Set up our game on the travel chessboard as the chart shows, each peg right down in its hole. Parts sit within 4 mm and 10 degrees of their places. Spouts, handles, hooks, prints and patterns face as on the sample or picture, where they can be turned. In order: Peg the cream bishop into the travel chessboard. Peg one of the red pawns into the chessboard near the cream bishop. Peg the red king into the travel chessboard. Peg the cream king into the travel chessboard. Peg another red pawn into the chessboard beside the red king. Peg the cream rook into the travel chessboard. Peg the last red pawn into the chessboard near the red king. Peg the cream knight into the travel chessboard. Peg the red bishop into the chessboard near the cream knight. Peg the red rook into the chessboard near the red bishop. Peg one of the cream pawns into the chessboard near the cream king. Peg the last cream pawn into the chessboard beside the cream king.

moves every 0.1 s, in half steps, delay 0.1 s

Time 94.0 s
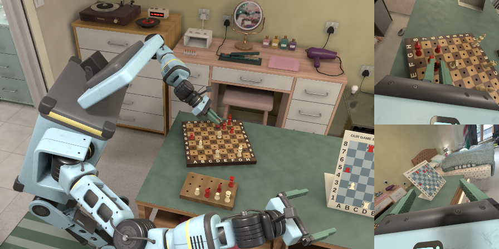C537 R592671379594508533531514406110e470692374 L543714535574561472464501407013e467658616

hold
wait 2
L499502502
L499504502
L501504502
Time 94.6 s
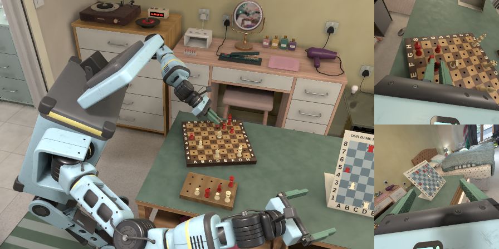C537 R592671379594508533531515406110e470692374 L543715535574561472464501407013e467659616

L501504502
L500508500
L500510500
L500508500
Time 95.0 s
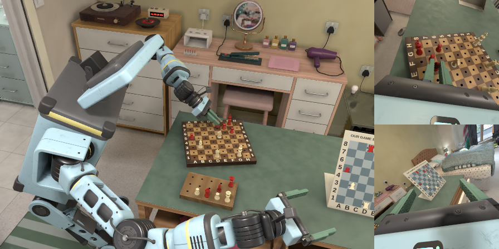C537 R592671379594508533531515406110e470692374 L543716535574561472464501407013e467659616

L500510500
L500512500
L501512502
L501512502
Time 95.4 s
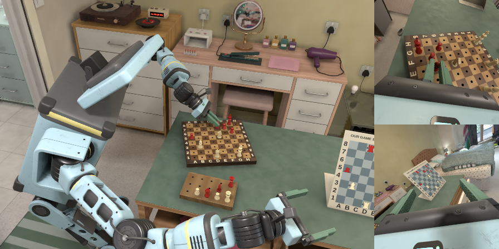C537 R592671379594508533531515406110e470692374 L543718535574561472464501407013e467661616

L501512502
L501514502
L501516502
L501518502
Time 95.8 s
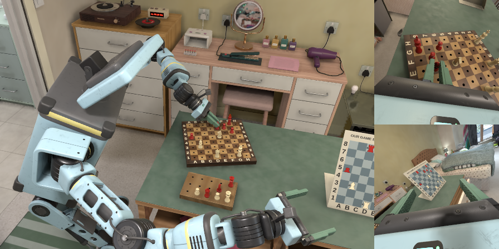C537 R592671379594508533531515406110e470692374 L543718535575560472464501407013e468662616

hold
hold
L501510502
L501504502501500504510
L501502502501500504509
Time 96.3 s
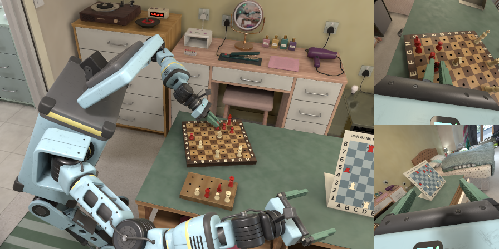C537 R592671378594508533531515406110e470692374 L543719535574561472464501407018e467662616

hold
L499498498500500500500
L499498498
L500488500e498488499
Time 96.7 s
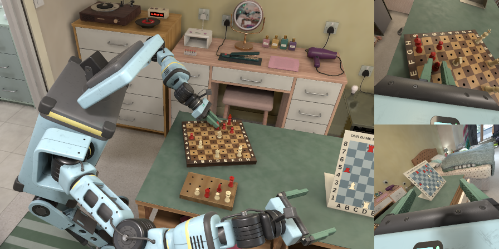C537 R592671379594508533532515406110e470692374 L543718535574561472464501407022e468662616

L499472498e495478497
L498452486e496468493
L496438472500502500500e500464485
L491436446500504500500e512460470
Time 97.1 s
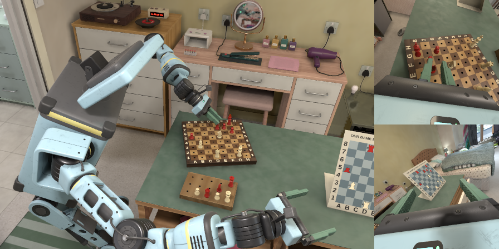C537 R592671379594508533531515406110e470692374 L543711533574561472464501407022e467657615

L487446425500506500500e522454454
L482460407498508501500e533464441
L482474397500508500500e539472433
L480488393500508500500e543478424
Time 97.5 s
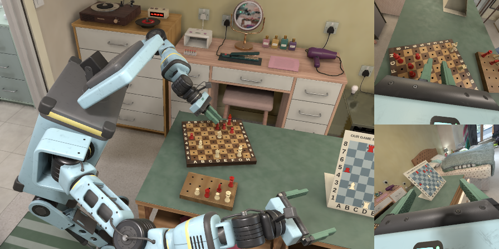C537 R592671379594508533531514406110e470692374 L539700516572561468459500409022e471648606

L480496391500510500500e542484420
L480502393500510500500e539490416
L480508393500508500504e536496413
L480508391499508498500e532500414
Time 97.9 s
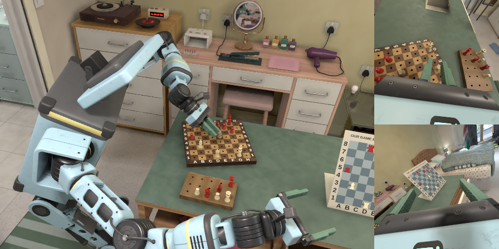C537 R592671379594508533531515406110e470692374 L535700492570561464453501412022e481644588

L480510393499510498500e528506413
L480512393498510501500e523508411
L481516395498508501500e518512408
L480514393500508500500e511512407
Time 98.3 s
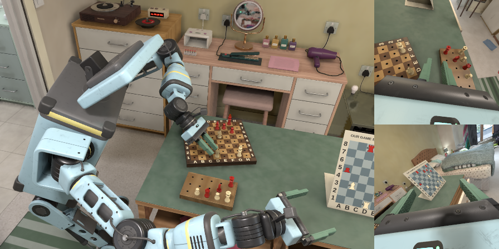C537 R592671379594508533531514406110e470692374 L530703465567561458447501415026e488646563

L479516396500510500500e508518409
L481516402499508498500e503522416
L483516411499508498500e499522423
L486518427500506500500e496520435
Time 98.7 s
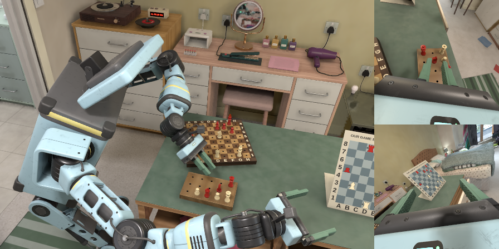C537 R592671379594508533531515406110e470692374 L526707444565561454442501419026e488650543

L489518445500504500500e495516454
L493518469e499516473
L499518488500502500500e501512489
L501512498
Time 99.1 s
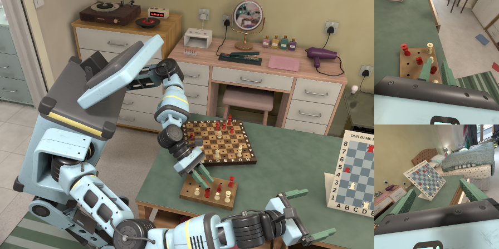C537 R592671379594508533531515406110e470692374 L524711435564561453440501420026e488654536

L500506500
hold
L500502500
hold
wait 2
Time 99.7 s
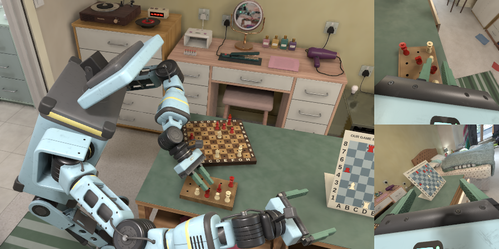C537 R592671379594508533531515406110e470692374 L524711435564561453440501420026e488654536

L501510502
L501520502
L501526502
L501528502
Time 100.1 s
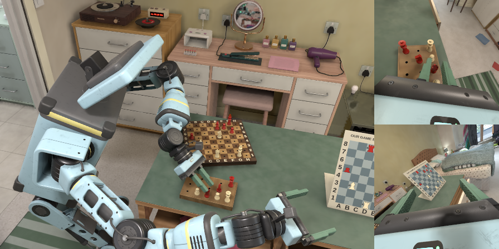C537 R592671379594508533531515406110e470692374 L524715436564561453440501420026e489657536

L501522502
L500516500
hold
hold
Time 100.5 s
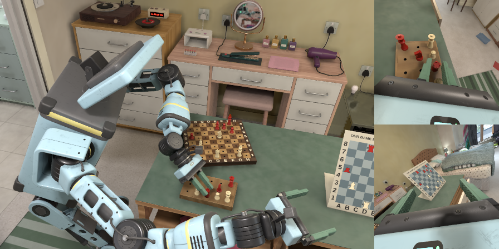C537 R592671379594508533531515406110e470692374 L524719436564561453440501420026e489659535

L500500500500500500474
hold
hold
hold
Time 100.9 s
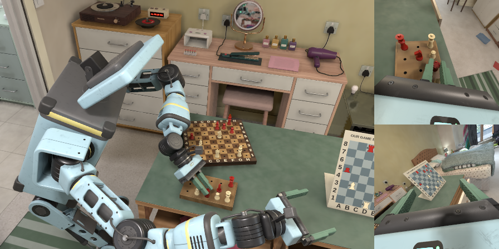C537 R592671379594508533531515406110e470692374 L524719436564561453440501420017e489659535

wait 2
L500486500e496486501
L501474504e495478505
L500466516e496472516
L500466535500496500500
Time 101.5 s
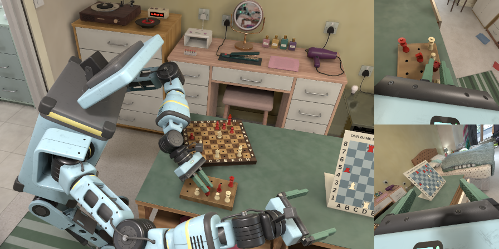C537 R592671378594508533531514406110e470692374 L524715437564561453440501420017e489657536

L501468564500494500500
L504472588500492500500
L504478603500490500500e500474587
L501482608500488500500e492470590
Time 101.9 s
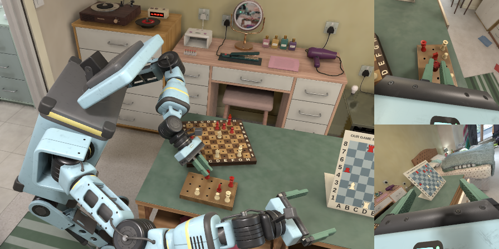C537 R592671379594508533532515406110e470692374 L525708455567560456445501417017e489649553

L502486610500488500500e488476591
L504488611501488502500e483480594
L502490612501488502500e479488595
L502492612502488499500e475494594
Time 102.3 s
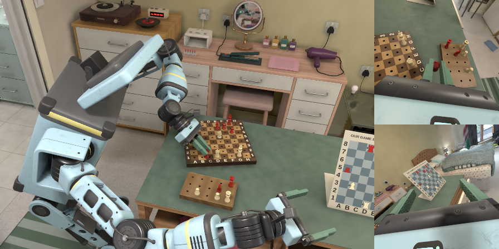C537 R592671379594508533532515406110e470692374 L525704480570561462452500412017e486645574

L502494612502488499500e468494594
L504494611500488500500e462498594
L504496611500488500500e456504595
L502498612501488502500e451510593
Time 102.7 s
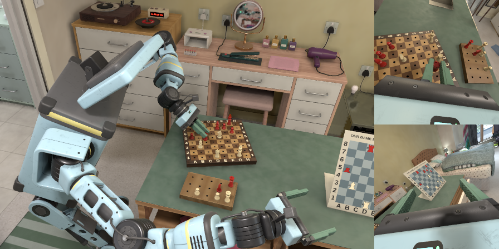C537 R592671379594508533532515406110e470692374 L526703505573560469460501408017e477645595

L502502612501488502500e447520592
L502506610500490500500e445544592
L503516607500490500500
L503522601500490500500
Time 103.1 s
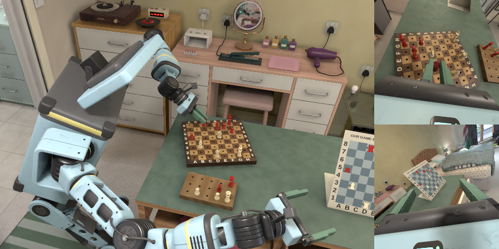C537 R592671379594508533532515406110e470692374 L527704529575561474468500405017e465653616

L501532579502492499500
L501538554502494499500
L502536529500496500500e487518514
L501528510
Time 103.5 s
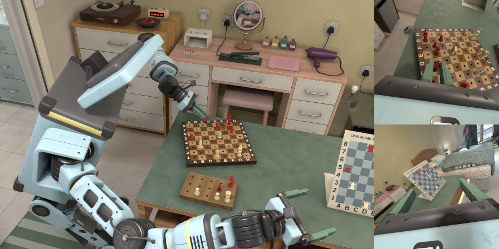C537 R592671379594508533532515406110e470692374 L527712542576561478472500404017e457661624

L501514502
L500506500
L500504500
hold
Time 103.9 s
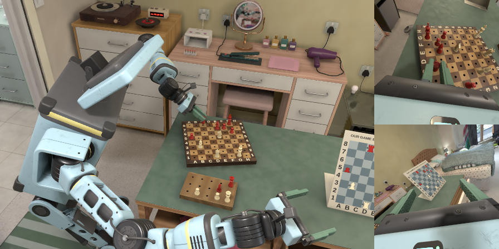C537 R592671379594508533532514406110e470692374 L527714542576561478472500404017e458661624

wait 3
L501502502
L499506502
L499510502
L500510500
